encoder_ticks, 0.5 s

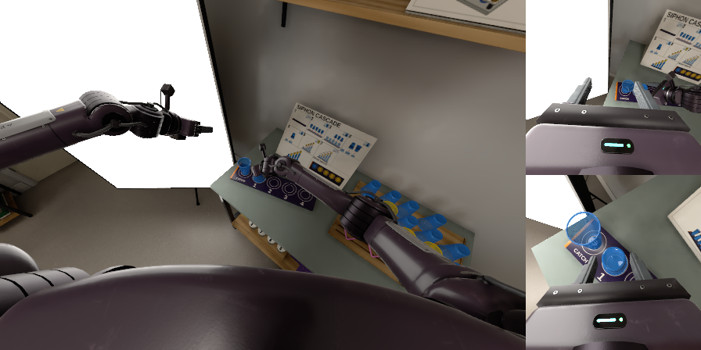R joints 47 3 -68 49 -23 -32 -119, 642 71 862, 52 29 -80, 49 -87 0, 60. L joints 105 75 -112 113 -35 -15 -76, 597 278 1147, 72 -22 -66, -30 -96 0, 77. Torso joints 863. Base. Camera 128 10 1563, 56 5 -83, 9 -100 0
2579,2085,1271,2603,1784,1686,693,60,3238,2903,778,3339,1651,1876,1183,77,863,0,0,2048

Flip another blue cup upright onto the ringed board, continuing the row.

2496,2259,1362,2870,1693,1557,795,60,3238,2904,778,3339,1652,1877,1183,77,863,0,0,2048
